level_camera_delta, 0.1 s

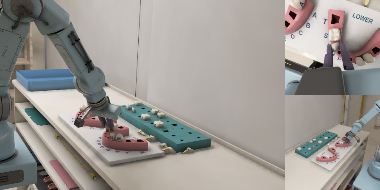R -106 398 1200, 25 87 43, 87 0 -50, 18. Base. Camera 471, 1 23 97, 100 -6 0

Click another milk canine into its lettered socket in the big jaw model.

R501510501500500500482 B500500500
